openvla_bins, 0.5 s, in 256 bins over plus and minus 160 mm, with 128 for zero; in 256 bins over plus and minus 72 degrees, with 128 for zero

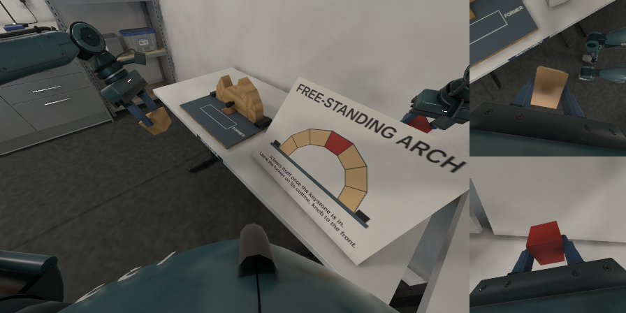R 545 -92 515, 20 36 91, -89 -34 32, 49. L -248 -119 510, 42 66 63, -10 72 -69, 49. Base. Camera 452, 0 -69 -72

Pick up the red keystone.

43 64 87 128 86 84 92 130 127 128 128 128 128 91 128 128 128
